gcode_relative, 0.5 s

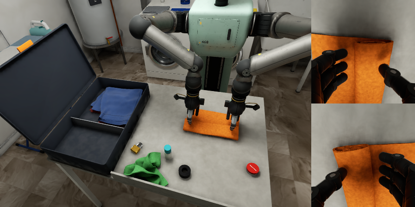R 458 -58 58, 8 0 -100, -100 0 -8, 52, tips 0 -35 145, 23 34 146, 0 34 147, -23 34 146. L 450 147 61, 8 0 -100, 100 0 8, 51, tips 0 35 145, 23 -34 147, 0 -34 146, -23 -33 146. Base. Camera 1142 62 853, -65 -30 -70, -32 94 -10

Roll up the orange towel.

T1 G91 G1 X31.3 Y1.2 Z-4.8 A0.0 B7.1 C0.0 S52.3
T2 G91 G1 X30.0 Y1.3 Z-4.0 A0.2 B7.5 C0.0 S51.4
